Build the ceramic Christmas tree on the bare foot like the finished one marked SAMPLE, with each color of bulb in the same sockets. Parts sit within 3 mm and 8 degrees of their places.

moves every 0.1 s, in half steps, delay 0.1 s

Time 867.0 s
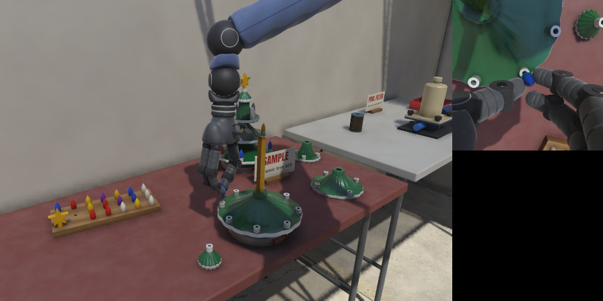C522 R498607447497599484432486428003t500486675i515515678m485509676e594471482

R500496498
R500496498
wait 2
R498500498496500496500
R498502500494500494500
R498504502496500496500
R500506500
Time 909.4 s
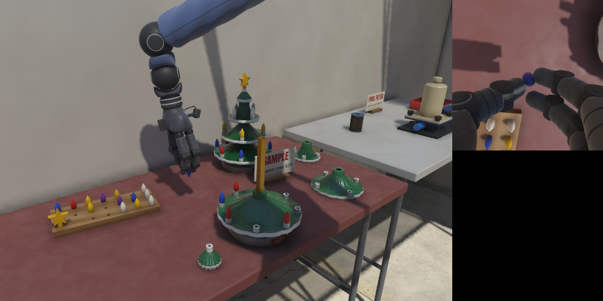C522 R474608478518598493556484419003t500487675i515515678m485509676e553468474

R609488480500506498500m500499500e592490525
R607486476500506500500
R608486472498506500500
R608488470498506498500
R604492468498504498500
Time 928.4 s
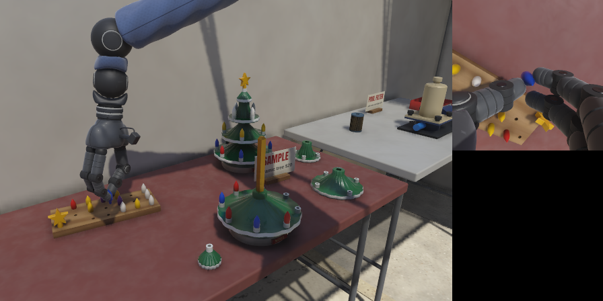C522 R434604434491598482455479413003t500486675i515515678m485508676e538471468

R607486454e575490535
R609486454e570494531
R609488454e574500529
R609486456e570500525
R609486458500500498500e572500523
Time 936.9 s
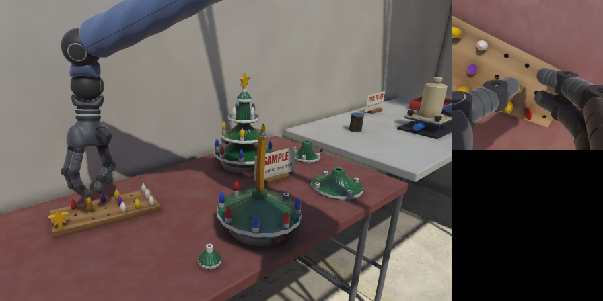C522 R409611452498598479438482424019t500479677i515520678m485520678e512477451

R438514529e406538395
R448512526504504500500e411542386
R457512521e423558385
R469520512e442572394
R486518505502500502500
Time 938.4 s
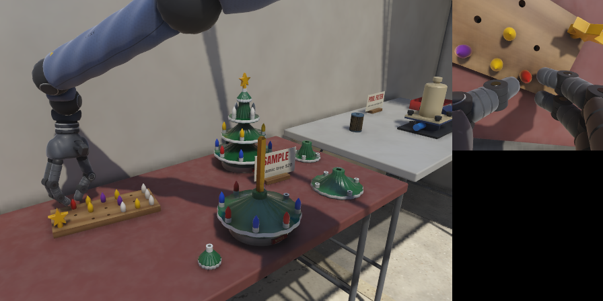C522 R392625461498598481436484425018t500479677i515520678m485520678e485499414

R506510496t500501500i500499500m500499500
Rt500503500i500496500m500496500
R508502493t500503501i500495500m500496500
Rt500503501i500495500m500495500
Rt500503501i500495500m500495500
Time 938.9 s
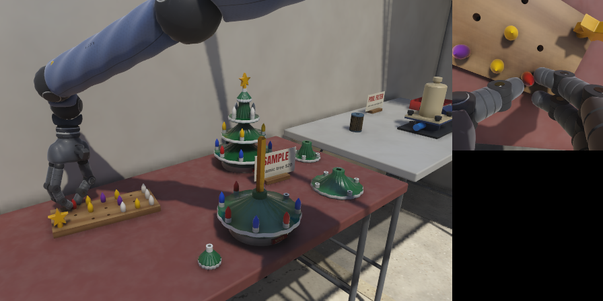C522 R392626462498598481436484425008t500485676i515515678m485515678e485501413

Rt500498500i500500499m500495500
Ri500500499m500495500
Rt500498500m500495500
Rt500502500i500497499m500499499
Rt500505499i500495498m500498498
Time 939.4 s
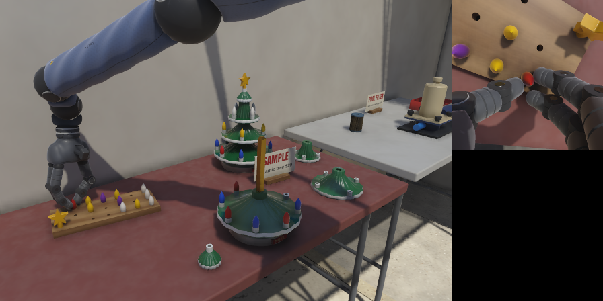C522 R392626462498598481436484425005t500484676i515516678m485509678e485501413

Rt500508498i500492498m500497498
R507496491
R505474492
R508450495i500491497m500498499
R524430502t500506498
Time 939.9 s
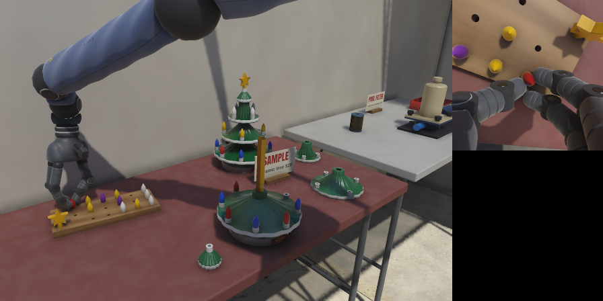C522 R392622461498598481436484425001t500487676i515515678m485506676e485496416

R546428505
R567446511
R581470512
R587484514
R595486515
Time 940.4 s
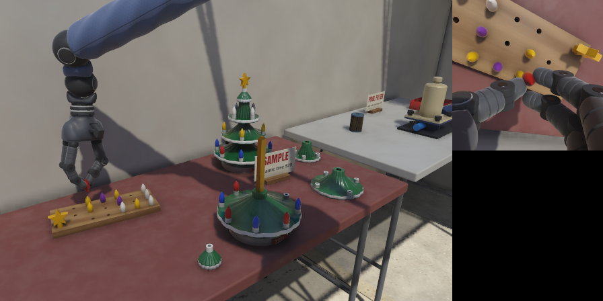C522 R408611464497598482436484425000t500487676i515515678m485505675e506478446

R604486518e594490577
R612484522e600496575
R616486521e599494567
R616488519e599490559
R614486518e598486551
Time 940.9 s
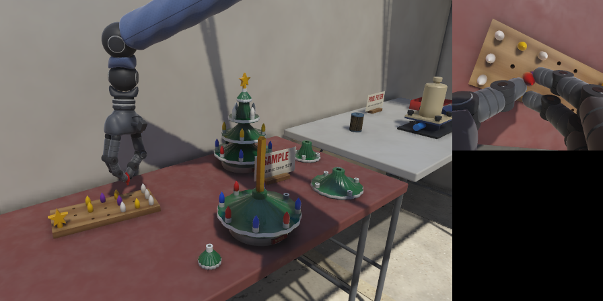C522 R436608469497598481436484425000t500487676i515515678m485505675e536473467

R615488513
R615486509
R617486505
R616486501
R616488497e596490527
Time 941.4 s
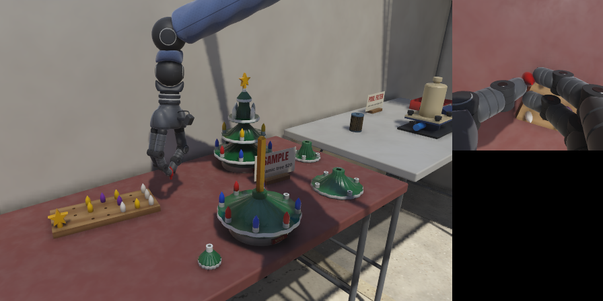C522 R467605471497598481436484425000t500487676i515515678m485505675e566469478

R616486493e596488523
R614486490e603492516
R615486485e605494512
R615488481e601496509
R613488478e601498505
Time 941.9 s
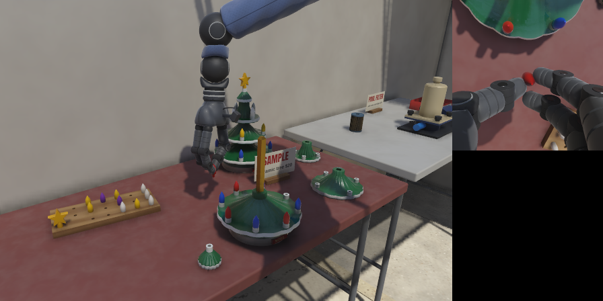C522 R494602469497598481436483425000t500487676i515515678m485505675e590466482

R612488476e600496501
R612486474
R612488474
R614494473500500498500
R609504476
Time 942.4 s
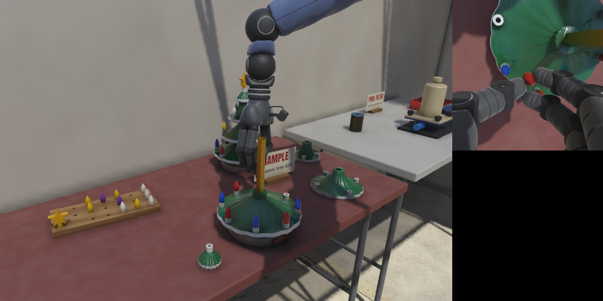C522 R527600461497598481436484425000t500487676i515515678m485505675e626465480

R595518477
R565530483
R533534491
R510522495
hold
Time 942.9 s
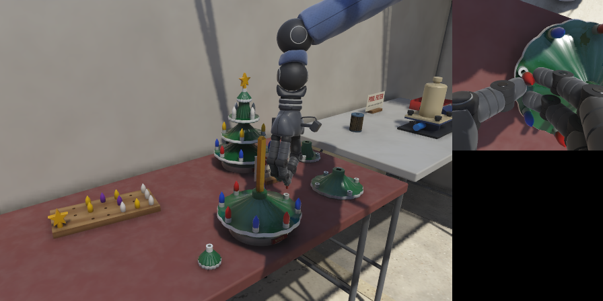C522 R541607458497598481436484425000t500487676i515515678m485505675e636465477

R502496498
hold
hold
hold
R498500500498500498500
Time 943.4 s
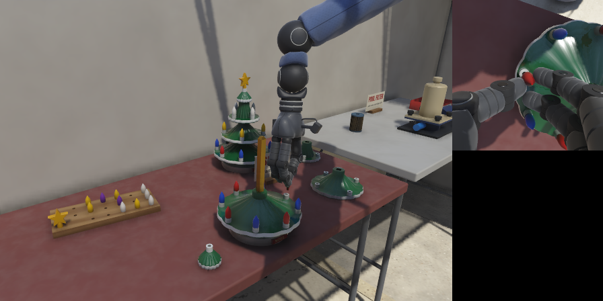C522 R542607458497598481436484425000t500487676i515515678m485505675e636465477

R496504502496500496500i500490496m500499500
R498506500
R500506498
R502506496500500500500
R502506498
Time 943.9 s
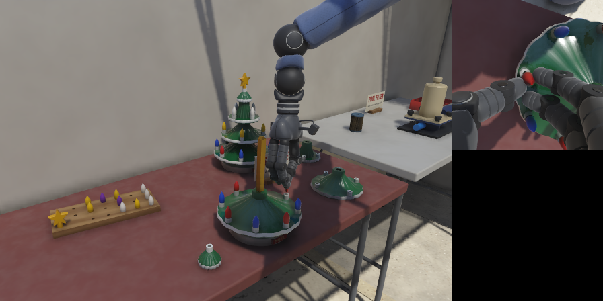C522 R541609458499598479436483425000t500487676i515515678m485504675e633466478

R502506498
R502508498
R502508498
R500508498
hold
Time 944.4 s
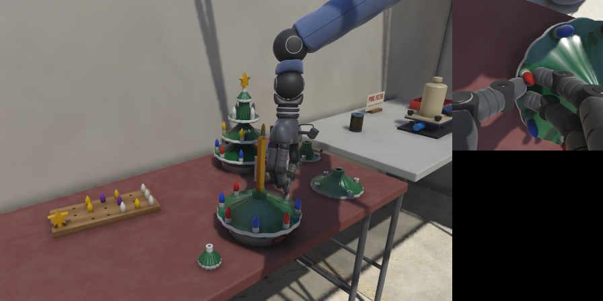C522 R541612458499598479436483425000t500487676i515515678m485504675e631466479

hold
R502496498
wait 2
R502500498
R502502498
R502502498
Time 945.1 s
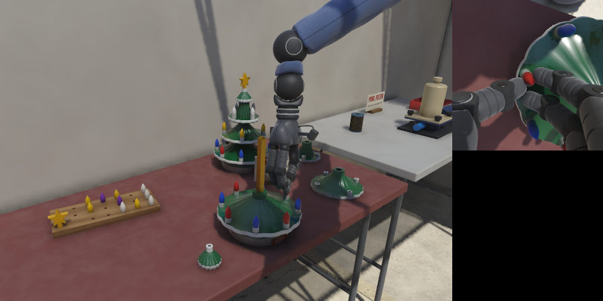C522 R541612458499598479435483425000t500487676i515515678m485504675e631466479

R500502498t500504498i500492497
Rt500501499i500497499
Rt500499500i500501500m500501500
Rt500498500i500502500m500503500
Rt500497500i500503500m500504500
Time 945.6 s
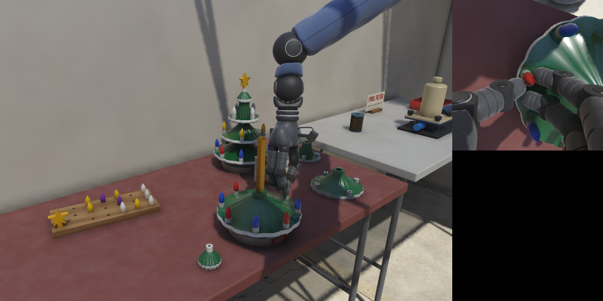C522 R541613458499598479435483425002t500486676i515516678m485504675e631466479

R502498496t500495500i500504500m500505500
Rt500494501i500505500m500511502
Ri500502500m500511502
Rm500509502
Rm500505501
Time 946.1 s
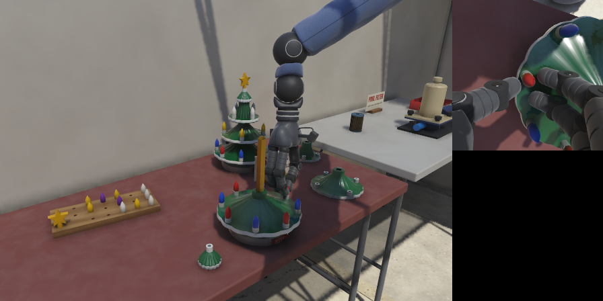C522 R541613458499598479435483425016t500480676i515521678m485516677e631467479

R502492498
R502470498
R502446500t500496500i500503500m500505501
R510434505t500487500i500512500m500513501
R523434514502496500500t500487500i500512500m500514501
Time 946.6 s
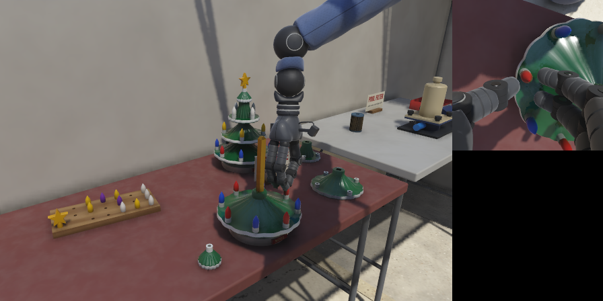C522 R541606458499598479435483426022t500477677i515522678m485521678e636465477

R549456534506490500500m500510500
R570480555508488499500
R585500566510486499500e564496477
R589508568512484499500e566502473
R589510568512484499500
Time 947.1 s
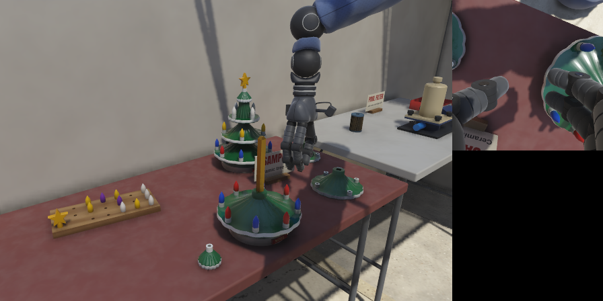C522 R557599471500599485443488419045t500466677i515533679m485533678e654464471

R589510568512484501500
R591510569512484501500
R589510568512486501500
R585510566512486501500e550496472
R579512558512486501500
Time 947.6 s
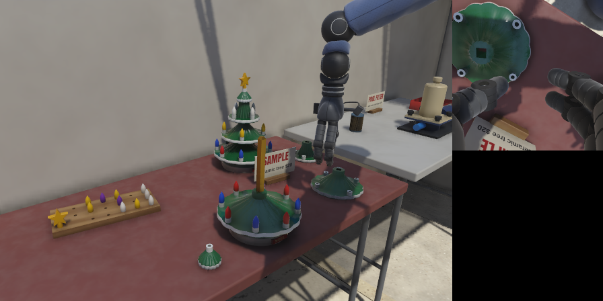C522 R581603489501600494456495411045t500465677i515533679m485533678e670461463

R557518542508490501500
R534522522
R511516509504498500500
hold
hold
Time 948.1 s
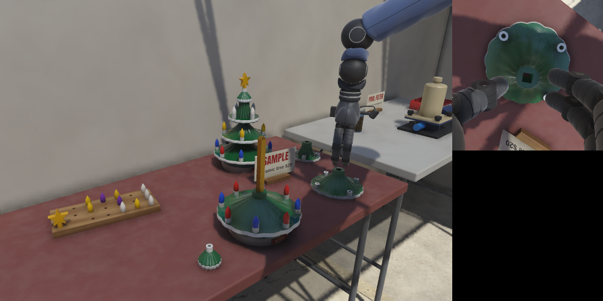C522 R592608498500600499461500408045t500465677i515533679m485533678e673460461

hold
R500506498
R500520498
R498530500
R498534500500500502500e477510512
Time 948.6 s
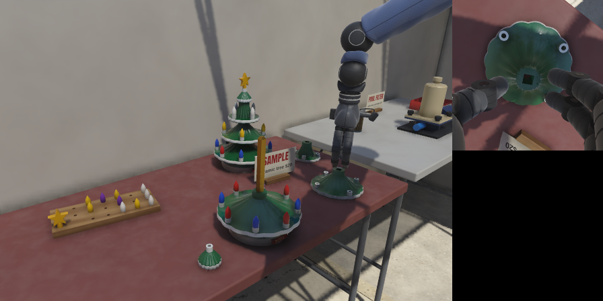C522 R591611498501600500461500408045t500465677i515533679m485533678e671461463

R500532498e477514512
R500526498
R500516498
R502508496
R500500498
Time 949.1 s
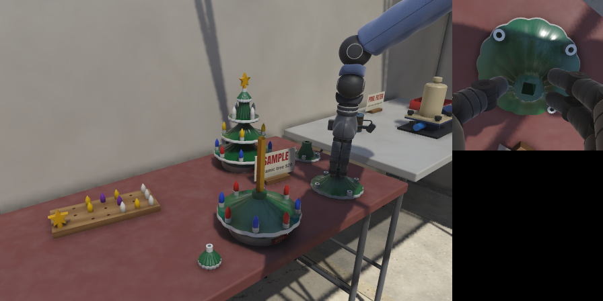C522 R591619498500600500461500408045t500465677i515533679m485533678e668462465

hold
Rt500504500i500495500m500495500
Rt500505500i500494500
Rt500505500i500494500m500494500
Rt500505500i500494500m500494500
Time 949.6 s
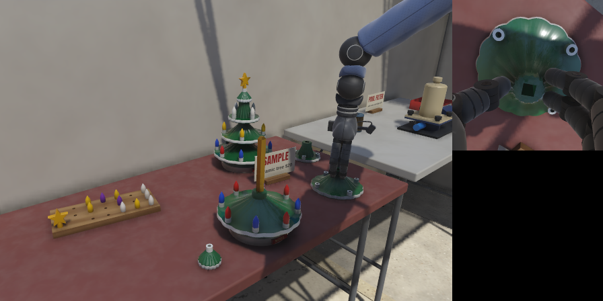C522 R591619498500600500461500408036t500470677i515528679m485529678e668462465

Rt500505500i500494500m500494500
Rt500505500i500494500m500494500
Rt500504499i500496499m500497499
Rt500512496i500490497m500491497
Rt500520492i500484494m500485494
Rt500523491i500482493m500483494
Rt500523491i500481493m500482494
hold
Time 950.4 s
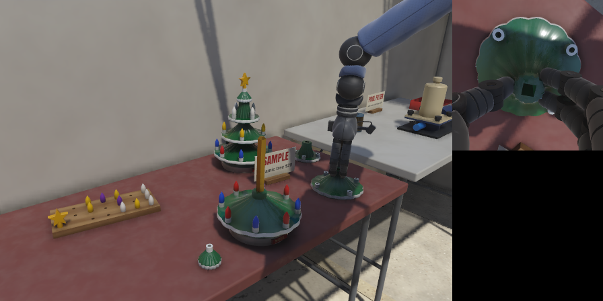C522 R591619498500600499461499408027t500474676i515523678m485524678e668462465

hold
R500478496m500483494
R500458496
R497428492
R493406482500502500500e537494481
R480396471500504500500e533502482
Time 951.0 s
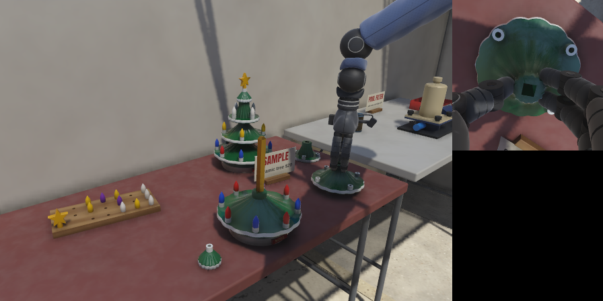C522 R590609497500600500461500408027t500474676i515523678m485524678e674460461

R469398458500508500500
R458406447500510498500
R451414437498510498500
R445424430498510500500e489508509
R442430426498512500500
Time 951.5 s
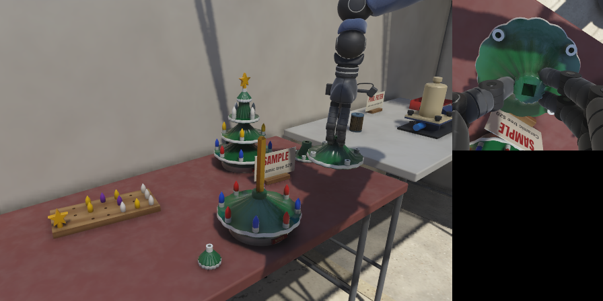C522 R581585485500600500455500411027t500474676i515523678m485524678e678460459

R438432424498514500500
R436434427498514498500
R431436429498512498500e446506532
R431438433498512500500e446510532
R442448446500510500500
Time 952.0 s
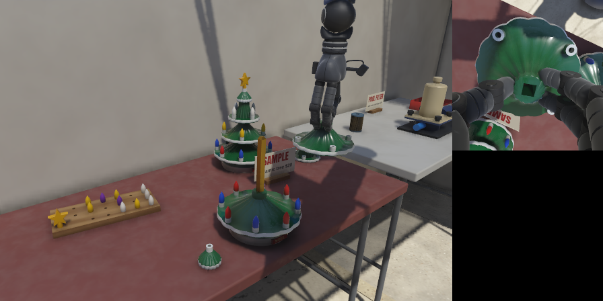C522 R566570469500600500445500416027t500474676i515523678m485524678e670461463

R457458461500508500500
R464466469498506500500
R466466470498506500500
R470472474
R476478480500504500500
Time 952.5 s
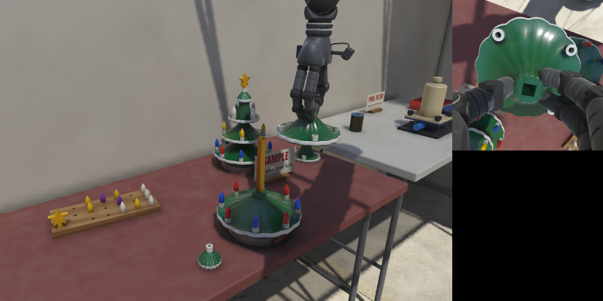C522 R553559458500600500439500421027t500474676i515523678m485524678e656459470

R481480483
R483480483500502500500e482468505
R483480483498504500500e480470505
R479480482e474472506
R477478484500504500500e479478508
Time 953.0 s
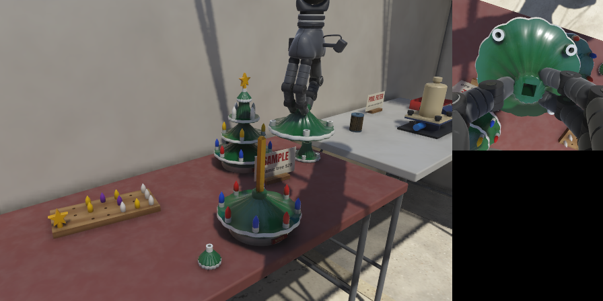C522 R547555455500600500437500423027t500474676i515523678m485524678e650453473

R479478484e482482507
R483480485500502500500e486486505
R487486487500502500500e486486503
R487488489500502500500e486490503
R487486489e490486503
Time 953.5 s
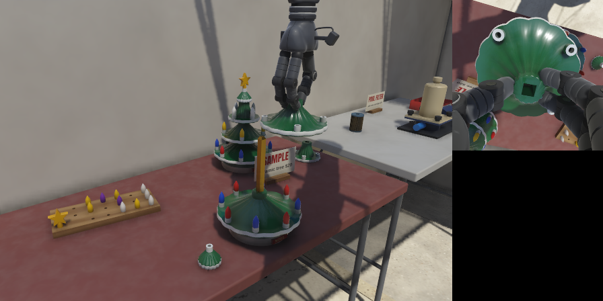C522 R542551452500600500435500424027t500474676i515523678m485524678e644451475

R487486489500502502500e492486501
R487486489e492486501
R487484489500504500500e490488503
R489486489e488488503
R487486489500502500500e490486503
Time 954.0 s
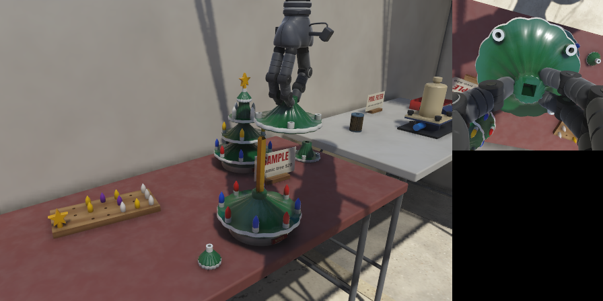C522 R538549450500600500433500426027t500474676i515523678m485524678e640449476

R487488487500502500500e490482503
R487486487e486478501
R487486489500502500500e488480501
R485486489e490482503
R485488487500502500500e488482503
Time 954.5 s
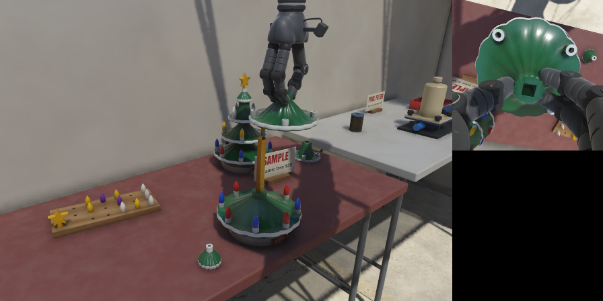C522 R535546448500600500432500427027t500474676i515523678m485524678e636447477

R485492487500504500500e488482503
R485494487e488482503
R485490489e486476501
R485492487500502500500e484476501
R483492487e482480501
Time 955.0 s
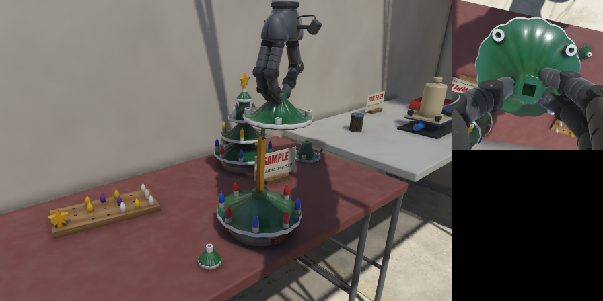C522 R531545446500600500430500428027t500474676i515523678m485524678e631443478

R485492487500502500500
R485492489500504502500
R483492489
R479506488500504502500e472458496
R473524482500504500500e447434494
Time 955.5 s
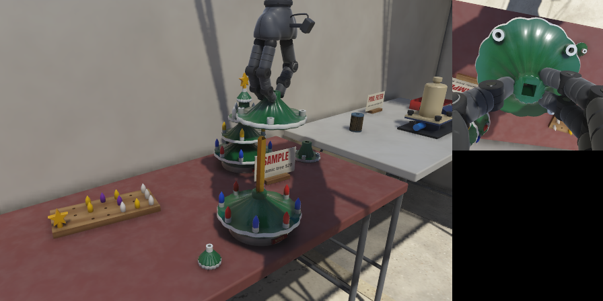C522 R527545444500600500429500430027t500474676i515523678m485524678e624431477

R477532484e451442494
R487532489e474478498
R498520496e498506502
hold
hold
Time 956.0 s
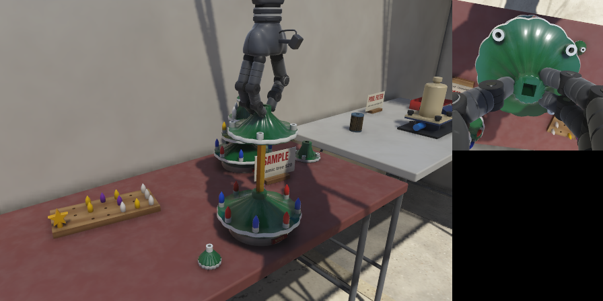C522 R523553441501600500428500431027t500474676i515523678m485524678e615422476

hold
hold
hold
hold
hold
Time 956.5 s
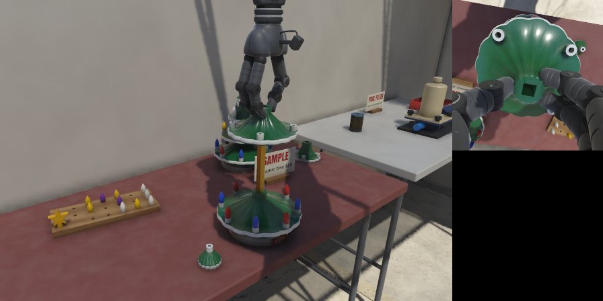C522 R523553441500600500428500431027t500474676i515523678m485524678e614422476

hold
R500498498498500500500
R500502500
R502506500
R502508498
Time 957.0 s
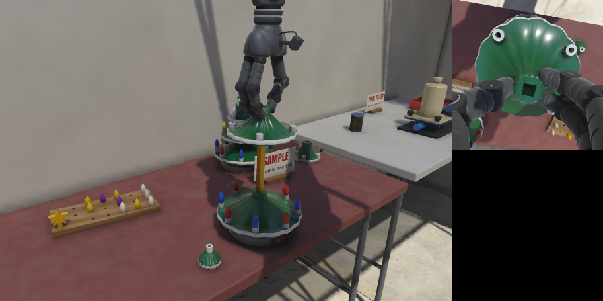C522 R523554442500600499428499431027t500474676i515523678m485524678e615423476

R502512496
R502514496
R502518496
R502522498
R502532498
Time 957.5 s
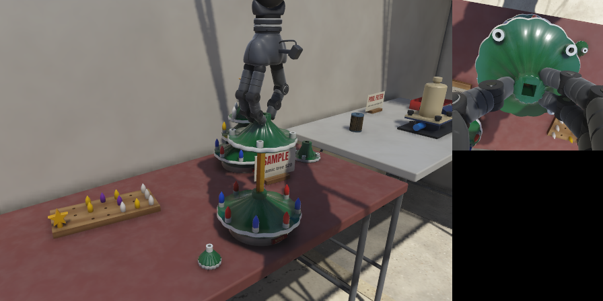C522 R523558442500600499428499431027t500474676i515523678m485524678e613424477

R500540498
R502554498
R502564496
R502568498
R500566498
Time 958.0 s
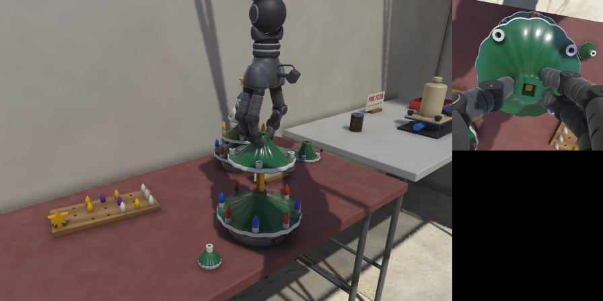C522 R523574442501600499428500431027t500474676i515523678m485524678e604428479

R502558498
R504548498
R502538498
R502528498
R502518498
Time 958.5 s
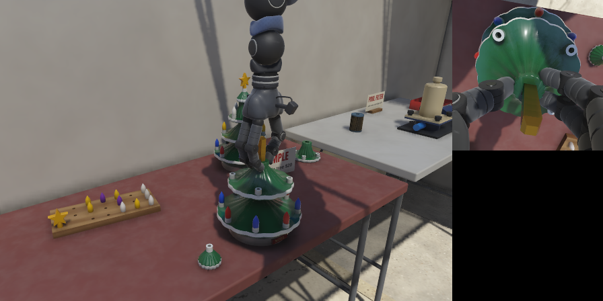C522 R523589442500600499428499431027t500474676i515523678m485524678e596432479

R502510496
R502504496
hold
R502498498
hold
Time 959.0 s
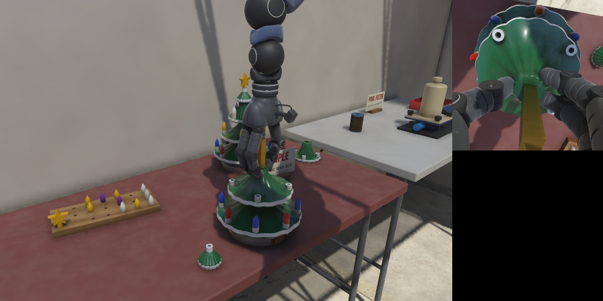C522 R523591442500600499428499431027t500474676i515523678m485524678e596433480

hold
R502500498t500512496i500490497m500491497
Rt500499500i500499500m500499500
Rt500498500i500501500m500501500
Rt500497500i500503500m500503500
Rt500497500i500504500m500504500
Rt500493500i500510500m500508500
Rt500495500i500508500
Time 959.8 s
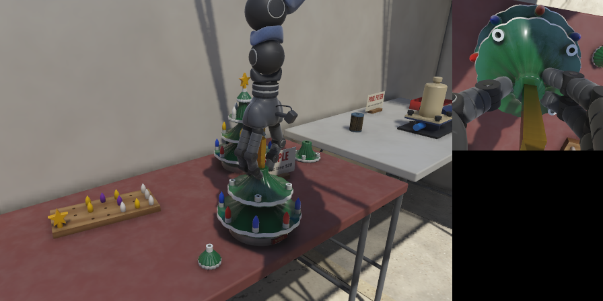C522 R523592442500600499428499431038t500468677i515529679m485529678e595433480

hold
Ri500501500
hold
R500482498
R500458498
R488432499
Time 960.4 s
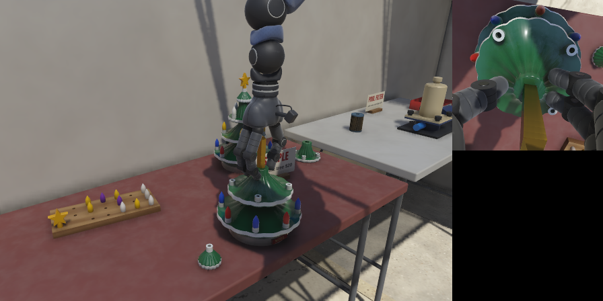C522 R523591442500600499428499431046t500465677i515534679m485534678e596433480

R470414504498500500500
R445410514496498500500e497462490
R425416520496496498500e469456488
R415424522496496498500e451454486
R413430522494496498500e445452482
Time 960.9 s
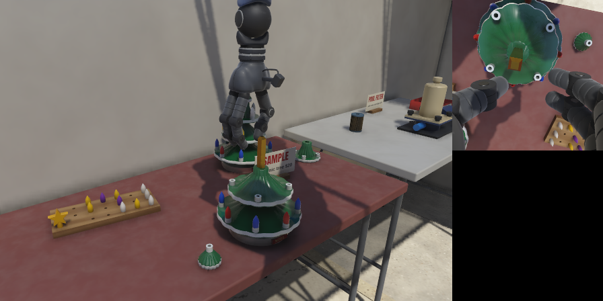C522 R510569446500600496429497430046t500465677i515534679m485534678e594421476

R427440519e455462485
R449454512498498500500
R472472506498498500500
R490486501
hold
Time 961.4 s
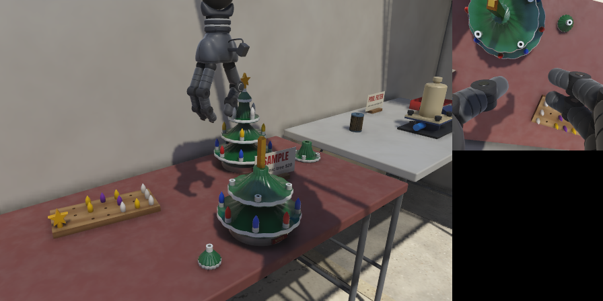C522 R496558450501600493430495428046t500465677i515534679m485534678e586413474

hold
hold
hold
R502496498
R502496500
R504496502
